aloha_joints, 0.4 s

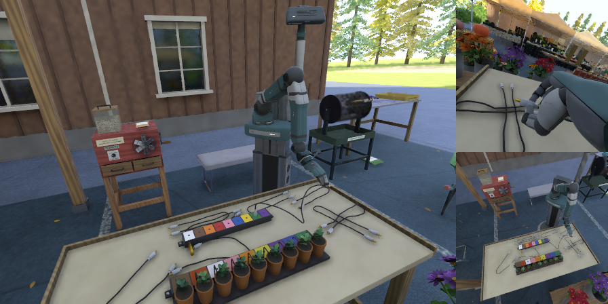R joints -56 51 123 -49 28, 335 463 139, -4 44 -90, 81 54 23, 1, tips 18 34 107, 18 55 109, 6 44 63. Torso joints 792. Base. Camera 1363 613 712, -76 -53 -37, -55 83 -5
[-0.981, 0.882, 2.153, -0.848, 0.487, 0.01, 0.018, 0.034, 0.107, 0.018, 0.055, 0.109, 0.006, 0.044, 0.063, 0.792, 0.000, 0.000, 0.000]

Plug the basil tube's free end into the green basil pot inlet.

[-0.941, 0.619, 2.209, -0.693, 0.080, 0.00, 0.020, 0.056, 0.092, 0.024, 0.033, 0.092, 0.006, 0.044, 0.063, 0.792, 0.000, 0.000, 0.000]
